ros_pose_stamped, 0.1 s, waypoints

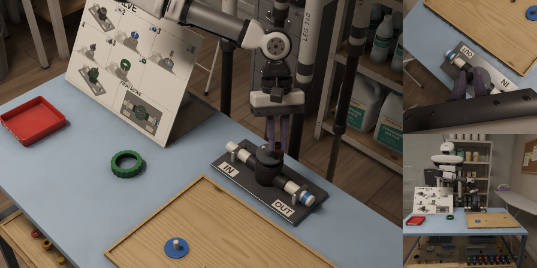R 515 372 138, 28 35 -89, 79 -61 1, 15. Base. Camera 1258 893 1018, -51 -52 -69, -71 70 -1
pose: {position: {x: 0.5152, y: 0.3718, z: 0.1377}, orientation: {x: -0.873, y: -0.428, z: -0.211, w: 0.099}}
gripper: {position: 0.0149}
base: {forward: 0.0000, left: 0.0000, turn_left: 0.000}

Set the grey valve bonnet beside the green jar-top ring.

pose: {position: {x: 0.5252, y: 0.3637, z: 0.1639}, orientation: {x: -0.873, y: -0.428, z: -0.212, w: 0.099}}
gripper: {position: 0.0000}
base: {forward: 0.0002, left: 0.0003, turn_left: 0.000}
